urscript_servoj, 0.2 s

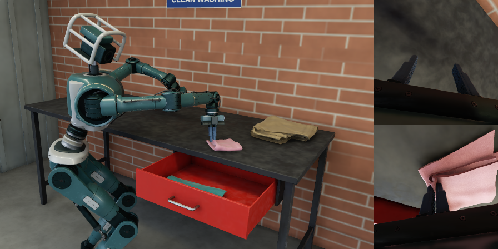R joints 94 4 -101 48 90 -94 -48, 590 -90 833, 0 -25 -97, 100 2 -1, 5. L joints 120 57 -121 114 -116 82 -53, 513 344 911, 47 40 -79, 86 -42 30, 70. Torso joints 271. Base. Camera 172 -1599 1377, 18 94 -29, 98 -18 3
servoj([1.6326, 0.0614, -1.7706, 0.8344, 1.5634, -1.6472, -0.8301]) # right
rq_move(244) # right
servoj([2.0900, 0.9897, -2.1138, 1.9830, -2.0234, 1.4349, -0.9261]) # left
rq_move(94) # left
set_torso([0.271])
set_base([0.000, 0.000, 0.0000])

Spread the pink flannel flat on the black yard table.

servoj([1.6377, 0.0602, -1.7672, 0.8332, 1.5648, -1.6536, -0.8303]) # right
rq_move(255) # right
set_base([0.000, 0.000, 0.0004])
